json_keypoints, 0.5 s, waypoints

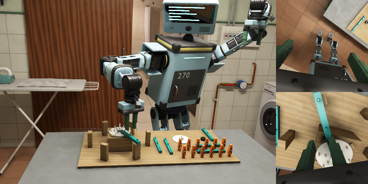R 405 -591 997, 1 0 -100, 10 -100 0, 28. L 404 154 1373, 0 0 -100, 0 -100 0, 110. Base. Camera 1293 -1052 1445, -84 47 -27, 47 88 4
{"right": {"points": [404.0, -590.7, 1116.9, 402.4, -567.0, 996.9, 407.1, -614.5, 997.0]}, "left": {"points": [403.6, 153.9, 1493.4, 403.9, 88.7, 1373.5, 403.6, 218.7, 1373.3]}, "base": [0.0, 0.0, 0.000]}

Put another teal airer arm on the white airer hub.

{"right": {"points": [460.6, -450.4, 1077.0, 467.1, -427.2, 957.1, 454.2, -473.1, 957.0]}, "left": {"points": [403.9, 154.1, 1493.2, 404.2, 88.8, 1373.4, 403.9, 218.8, 1373.1]}}
